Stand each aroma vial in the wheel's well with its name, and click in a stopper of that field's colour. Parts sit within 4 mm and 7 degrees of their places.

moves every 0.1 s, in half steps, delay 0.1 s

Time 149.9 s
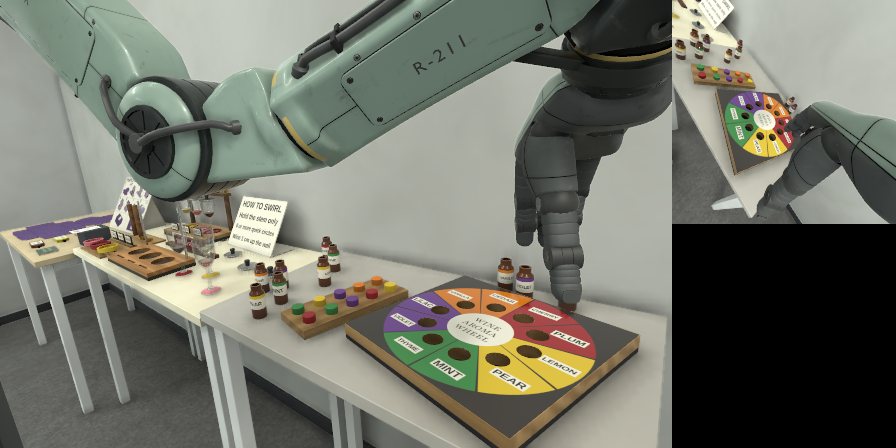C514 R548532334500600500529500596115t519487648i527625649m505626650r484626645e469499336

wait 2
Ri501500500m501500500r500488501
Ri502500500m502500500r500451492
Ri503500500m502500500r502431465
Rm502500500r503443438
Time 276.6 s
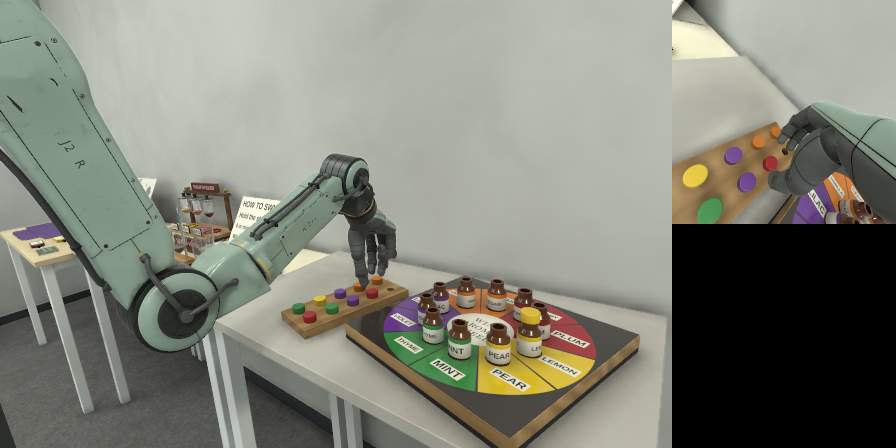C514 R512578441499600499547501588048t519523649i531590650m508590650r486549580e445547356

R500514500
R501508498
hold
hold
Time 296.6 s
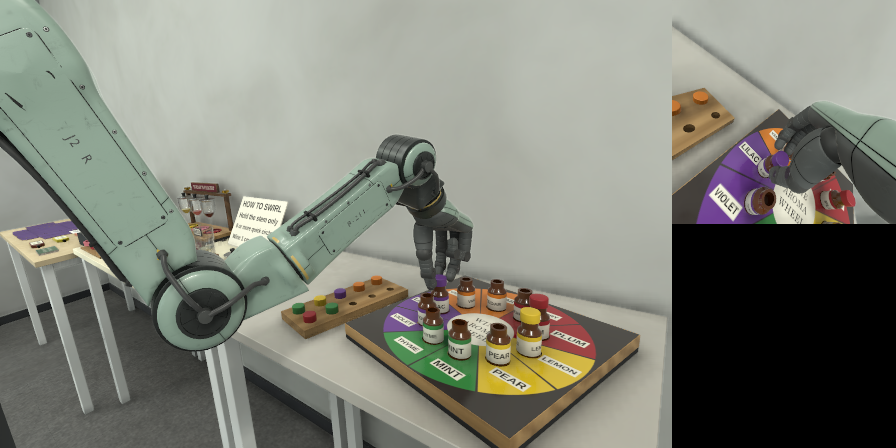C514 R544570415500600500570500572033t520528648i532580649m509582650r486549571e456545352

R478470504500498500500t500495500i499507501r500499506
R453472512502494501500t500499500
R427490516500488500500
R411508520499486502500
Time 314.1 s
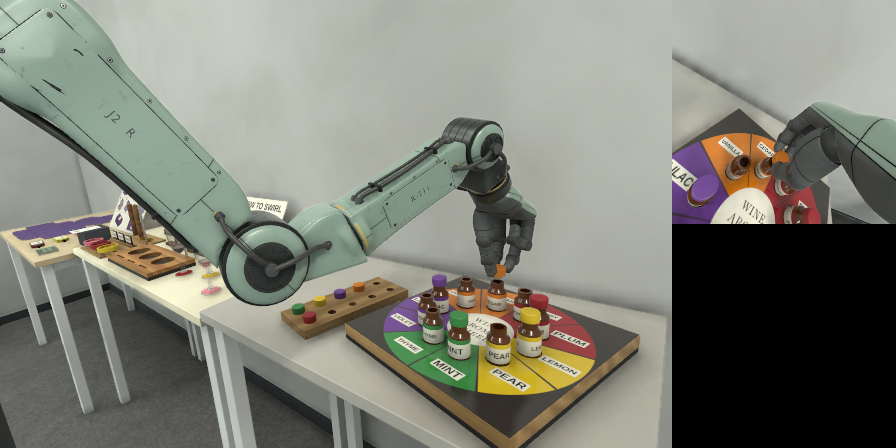C514 R570566413500600500576500565015t520537648i531570649m507573650r486552568e475535358

R500514500
R500516500
R500514500
R498510499
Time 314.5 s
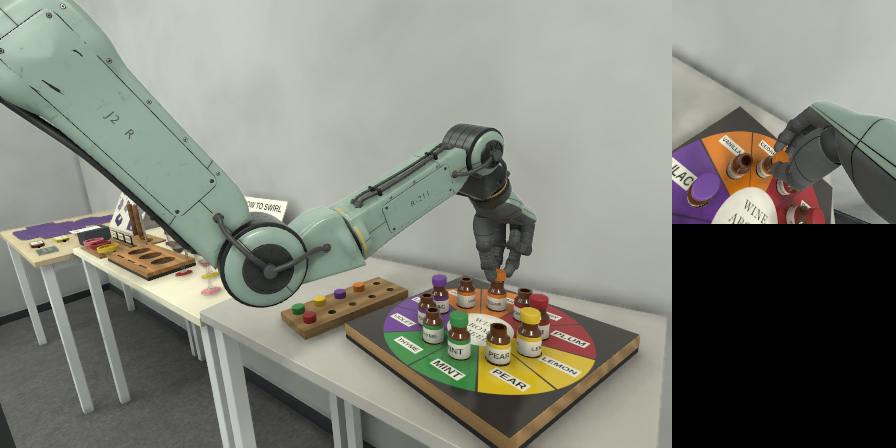C514 R570569413500600500576500565015t520537648i531570649m507573650r486552568e475535357

hold
R500500500t502532487i496483493m500483492
hold
R500502500
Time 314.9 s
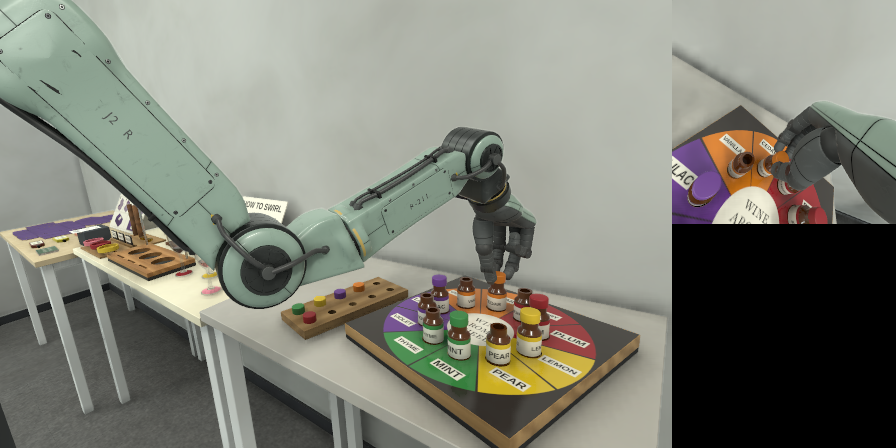C514 R570570413500600500576500565016t520537648i530571649m507573650r486552568e474535357

R500510500
R498518499t501526491i498486495m500486494r500500499
R498528499m500487494
R498534499t501530489i498485494m500485493
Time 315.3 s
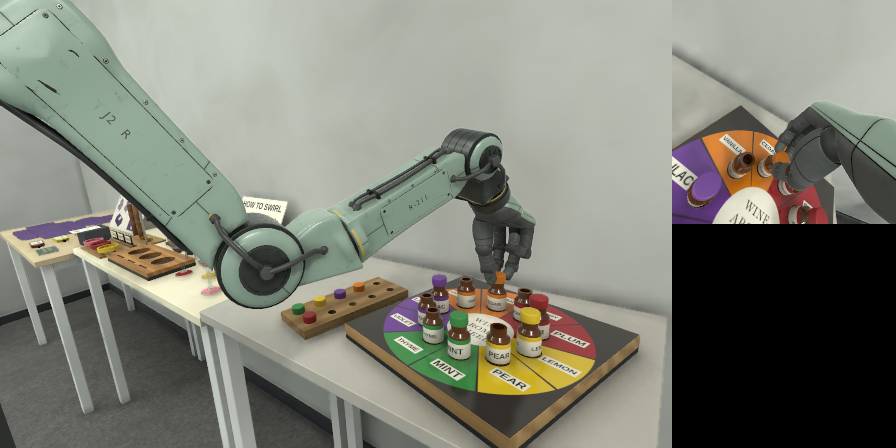C514 R570570413501600500576499565016t520536648i530571649m507573649r486552567e474535357

R498536499t504534487i498484494m500484493
hold
Rm499484493
hold
R498532499
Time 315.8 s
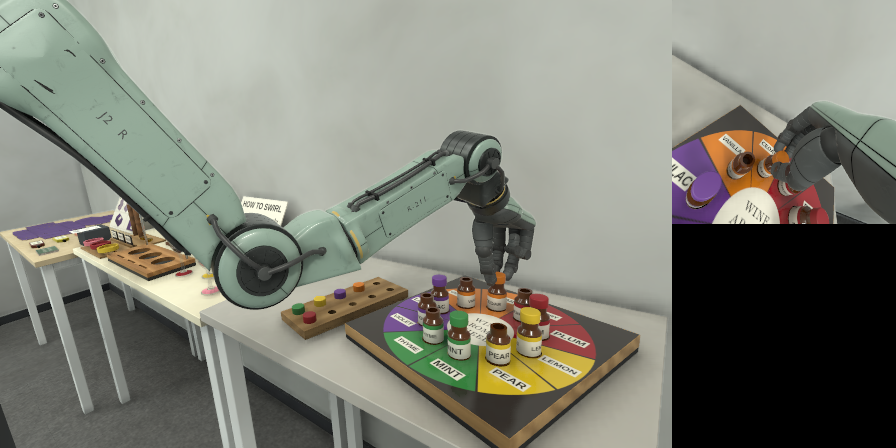C514 R570570414501600501576499565015t520536648i531570649m508573649r486552567e474536357

R498526499
R498518499
R498504499
R498492499
R500486500
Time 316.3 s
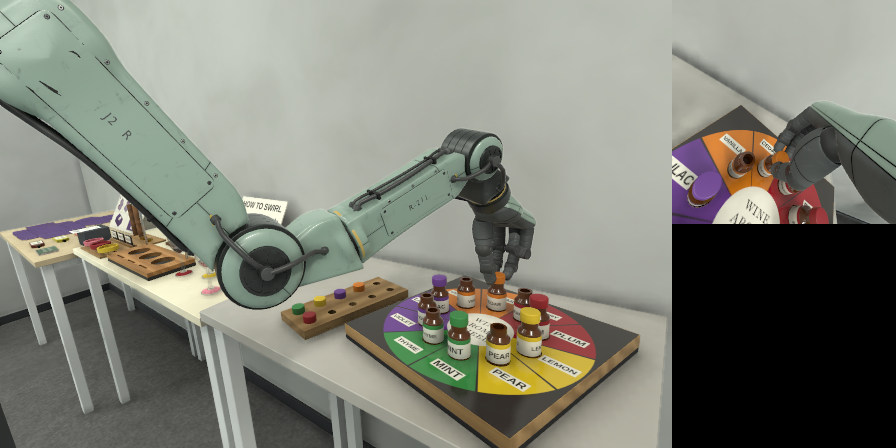C514 R570570413500600500576500565016t520537648i531570649m508573649r486552567e474536357

R500482500
R500488500
R500494500
hold
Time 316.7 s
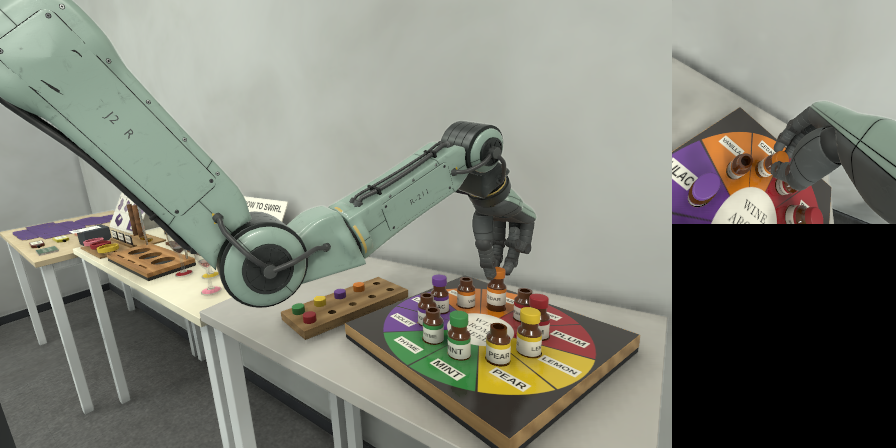C514 R570567413500600500576500565016t520537648i531571650m508573649r486552567e475535357

hold
R500498500
hold
hold
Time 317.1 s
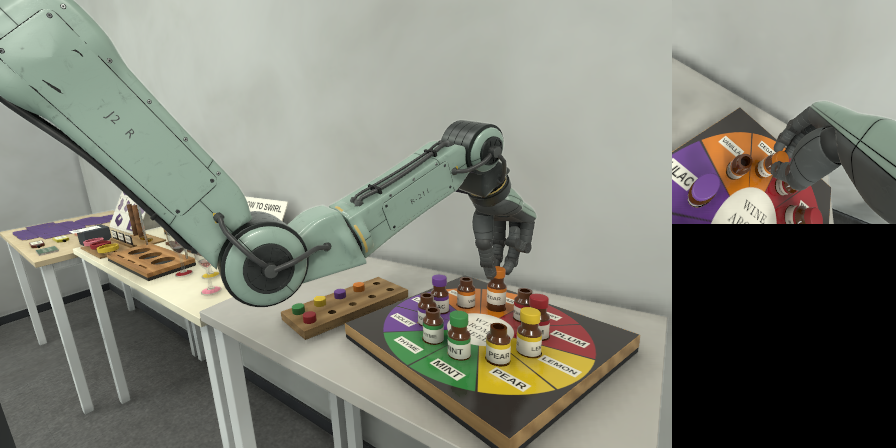C514 R570567413500600500576500565016t520537648i531571650m508573649r486552567e475535358

hold
R500510500t501517495i498492497m500491497
R500518500t500499500i500499500m500499500
R500516500i500501500m500501500
R500510500
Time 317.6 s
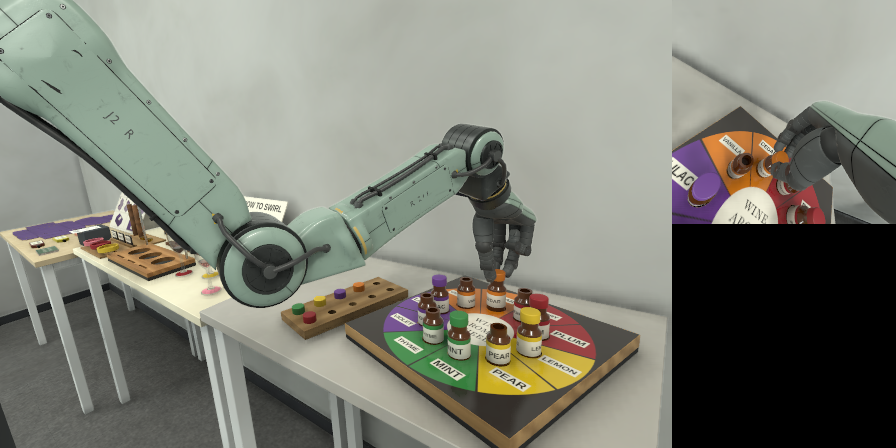C514 R570569413500600500576500565018t520535648i531571650m508573650r486552567e474535357

Rt500501500i500501500m500501500
R498504499t500500499i500501500m500501500
Rt500496500i500505500m500505500r500500501
R500500500t500492500i500512500m500510500r500498506
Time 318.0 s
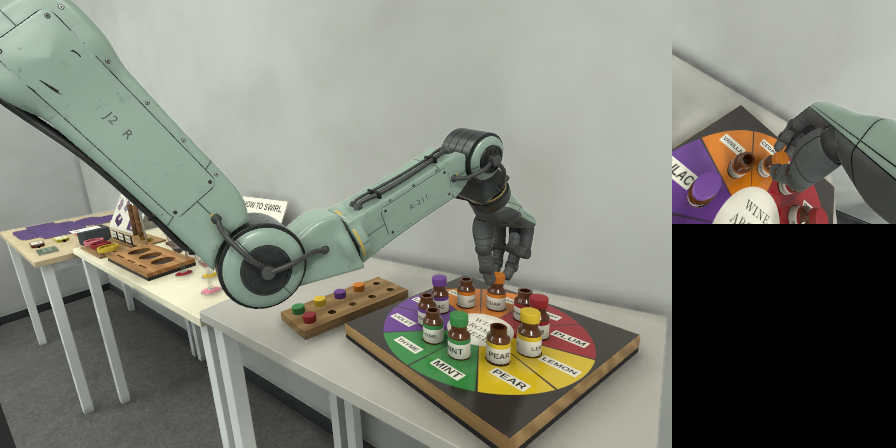C514 R570570413500600500576500565021t520534648i531573650m508575650r486552567e474535357

R500490500t499489500i499514500m500512500
R499474502t499491500i499512500m500510500r500499506
R486458509500498500500t500496500i500506500m500505500r500499506
R470448519500494500500i500502500r500499506
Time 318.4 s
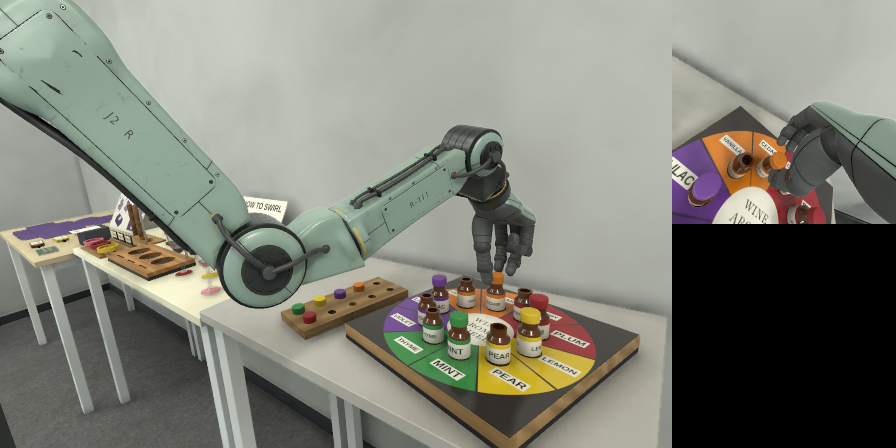C514 R570568413500600500576500565045t519523648i531587650m508588650r487550573e474535357

R444470534500490500500r500499504
R424500545500488500500
R414514550500486500500
R416516551499484502500r500500501
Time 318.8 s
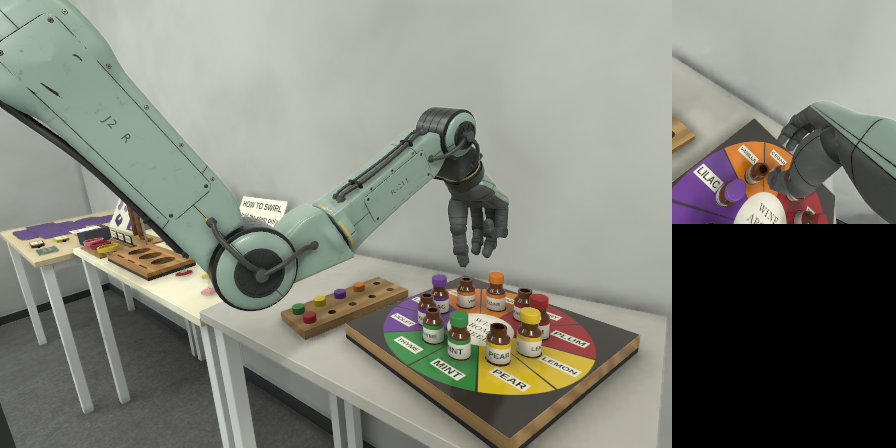C514 R556562422501600500571500570048t520522648i531589650m508589650r487549579e467539359

R417518550500484503500
R417518550502484501500
R416518551502484501500
R416518551500486503500
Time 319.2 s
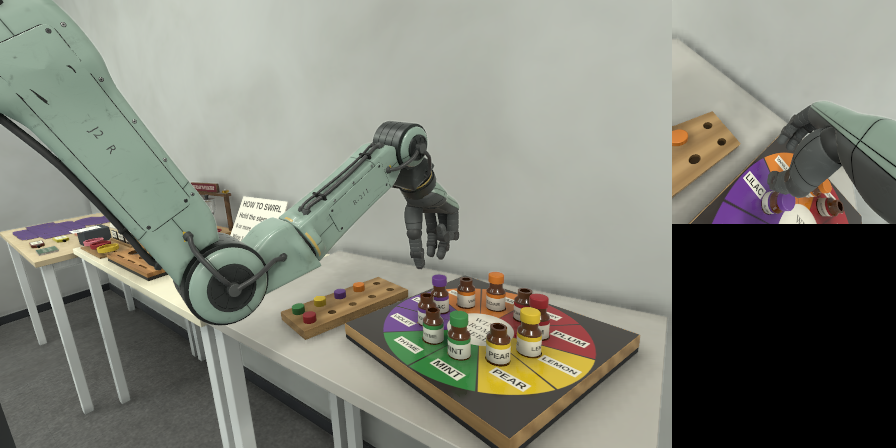C514 R540565432501600500563500578048t520522648i531589650m508589650r487549580e459542360

R417518550500486500500
R416518549500484500500
R417518550502484501500
R421522548502486501500
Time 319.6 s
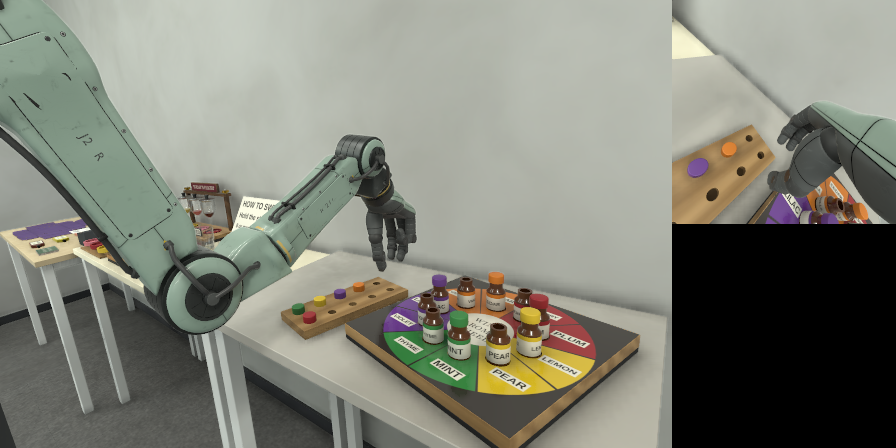C514 R521569443501600500554500584048t520522648i531589650m508589650r487549580e451545360

R435536539502488501500
R454548526500492503500
R477542514
R493528505
